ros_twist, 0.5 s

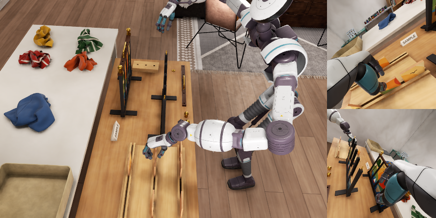R 619 -381 436, 12 11 -99, 73 67 17, 41, tips 21 27 153, 30 88 155, 6 88 154. L 753 426 140, 4 -1 -100, -99 15 -4, 24, tips 21 -36 153, 30 -80 155, 6 -81 154. Base. Camera 884 1495 1453, -11 -73 -67, -99 11 4

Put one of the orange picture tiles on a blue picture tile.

right_twist: {linear: {x: 0.000, y: 0.000, z: 0.000}, angular: {x: 0.00, y: 0.00, z: 0.00}}
right_gripper: {position: 0.041}
right_thumb: {thumb_x: 0.000, thumb_y: 0.000, thumb_z: 0.000}
right_index: {index_x: 0.000, index_y: 0.000, index_z: 0.000}
right_middle: {middle_x: 0.000, middle_y: 0.000, middle_z: 0.000}
left_twist: {linear: {x: -0.003, y: 0.001, z: -0.078}, angular: {x: 0.00, y: 0.00, z: 0.02}}
left_gripper: {position: 0.016}
left_thumb: {thumb_x: 0.000, thumb_y: -0.007, thumb_z: -0.001}
left_index: {index_x: 0.000, index_y: 0.007, index_z: -0.001}
left_middle: {middle_x: 0.000, middle_y: 0.005, middle_z: -0.001}
cmd_vel: {linear: {x: 0.000, y: 0.000}, angular: {z: 0.000}}
